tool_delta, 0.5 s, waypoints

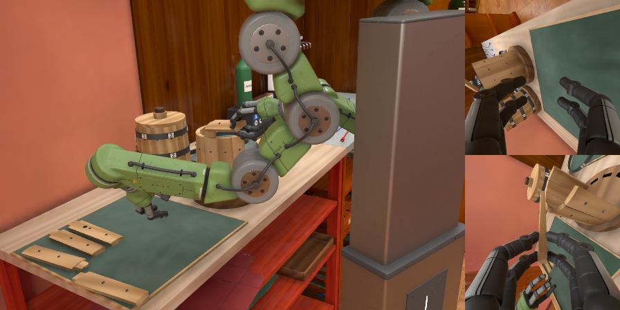R 0 352 1219, -79 38 48, 47 88 8, 6, tips 19 -10 146, 18 12 146, -18 11 146, -18 -11 146. L -198 494 1064, 31 64 70, -50 74 -46, 52, tips 18 34 147, 18 -34 146, -18 -33 146, -18 33 146. Base. Camera 643, -2 34 94, 100 5 0

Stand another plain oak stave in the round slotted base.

R620503552452494567494t500524486i500466478m500463476r500536478 L508591444454511490501t500500500i500499500m500500500r500500500 B500500500
